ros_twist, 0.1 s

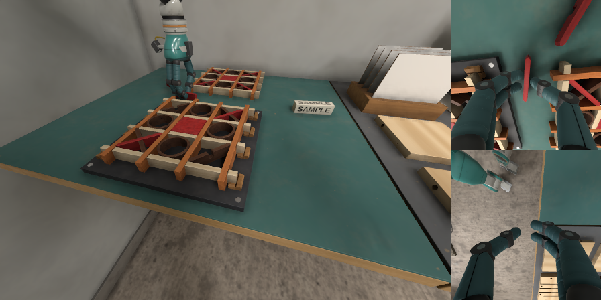R 313 -101 920, 0 1 -100, 86 51 0, 15, tips 0 -17 145, 12 15 147, -12 16 146. L 453 483 845, -4 -3 -100, 95 30 -4, 12, tips 0 16 146, 12 -13 147, -12 -14 147. Base. Head 42 42. Camera 170 56 1042, 55 50 -67, 67 -74 0

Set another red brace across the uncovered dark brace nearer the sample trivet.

right_twist: {linear: {x: 0.000, y: 0.000, z: 0.000}, angular: {x: 0.00, y: 0.00, z: 0.00}}
right_gripper: {position: 0.015}
right_thumb: {thumb_x: 0.000, thumb_y: 0.000, thumb_z: 0.000}
right_index: {index_x: 0.000, index_y: 0.000, index_z: 0.000}
right_middle: {middle_x: 0.000, middle_y: 0.000, middle_z: 0.000}
left_twist: {linear: {x: 0.000, y: 0.000, z: 0.000}, angular: {x: 0.00, y: 0.00, z: 0.00}}
left_gripper: {position: 0.003}
left_thumb: {thumb_x: 0.000, thumb_y: -0.029, thumb_z: 0.006}
left_index: {index_x: 0.000, index_y: 0.034, index_z: 0.002}
left_middle: {middle_x: 0.000, middle_y: 0.028, middle_z: 0.001}
cmd_vel: {linear: {x: 0.000, y: 0.000}, angular: {z: 0.00}}
head: {pan: 0.00, tilt: 0.00}
